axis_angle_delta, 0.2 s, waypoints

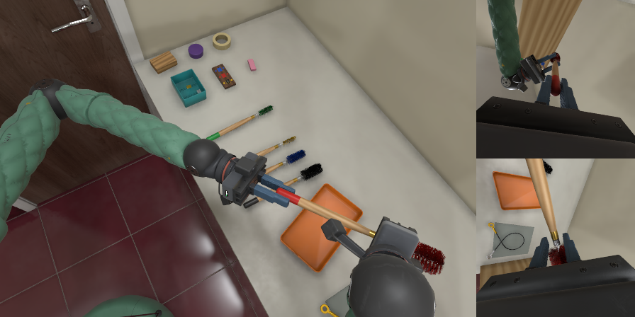R 815 -6 403, 59 19 -79, 60 55 58, 28. L 715 147 359, 53 -82 21, 84 48 -26, 17. Camera 529 38 927, 22 36 -91, 89 -45 4

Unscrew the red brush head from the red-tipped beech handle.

right position: 0.1 0.0 0.0; rotation: 0.87 0.48 -0.04 0.1
left position: 0.1 0.2 0.2; rotation: 0.60 -0.79 0.14 2.7; gripper: 0.0
